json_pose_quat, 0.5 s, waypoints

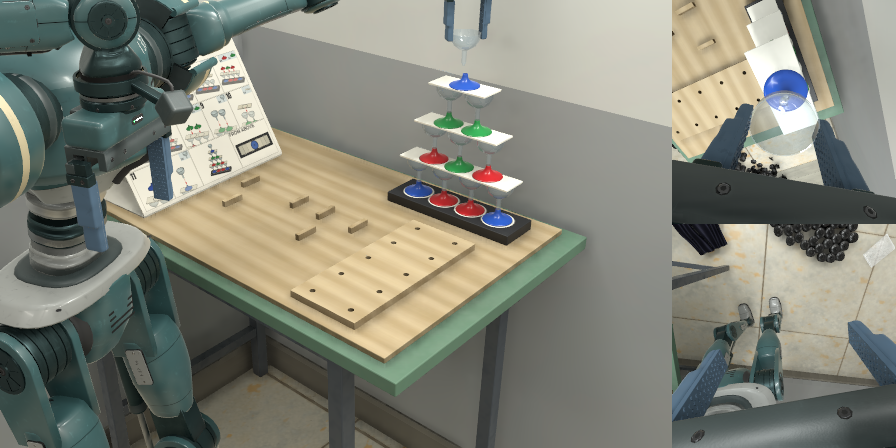R 319 -267 415, 0 0 -100, 0 -100 0, 110. L 462 600 394, 0 0 -100, 83 55 0, 55. Base. Camera 804 -887 807, -33 81 -48, 93 37 -1
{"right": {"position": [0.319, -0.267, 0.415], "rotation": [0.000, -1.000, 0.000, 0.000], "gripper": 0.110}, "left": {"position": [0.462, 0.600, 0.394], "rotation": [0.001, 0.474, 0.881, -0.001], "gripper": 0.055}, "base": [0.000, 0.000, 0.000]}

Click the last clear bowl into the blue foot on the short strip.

{"left": {"position": [0.466, 0.598, 0.389], "rotation": [0.001, 0.474, 0.881, 0.000], "gripper": 0.044}}
